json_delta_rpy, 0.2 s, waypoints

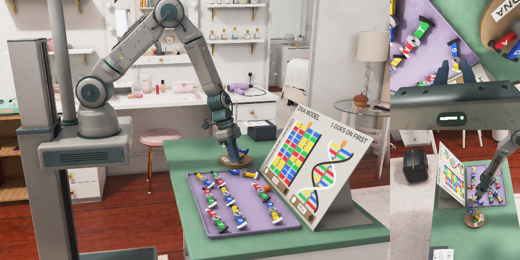R 559 -90 824, 26 -17 -95, 56 83 0, 26. Base. Camera 259 -1268 1319, 12 95 -30, 99 -13 -2

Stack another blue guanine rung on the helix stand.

{"arm": {"position": {"x": 1.1, "y": -0.6, "z": -12.8}, "rotation": {"roll": 0.0, "pitch": -0.1, "yaw": 0.0}}}
